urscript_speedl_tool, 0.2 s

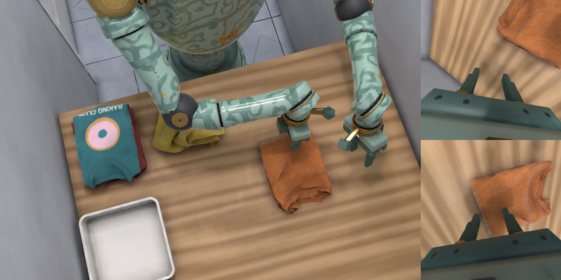R 214 1237 326, 5 98 -20, 26 -21 -94, 50. L 390 1187 266, 15 92 -37, -47 40 79, 50. Base. Camera 1302, -1 97 25, 100 1 0

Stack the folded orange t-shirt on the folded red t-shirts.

speedl(in_tool([-0.002, -0.012, 0.060, 0.00, 0.00, -0.02]), a=5) # right
rq_move(140) # right
speedl(in_tool([0.000, 0.000, 0.000, 0.00, 0.00, 0.00]), a=5) # left
rq_move(138) # left
set_base([0.000, 0.000, 0.00])
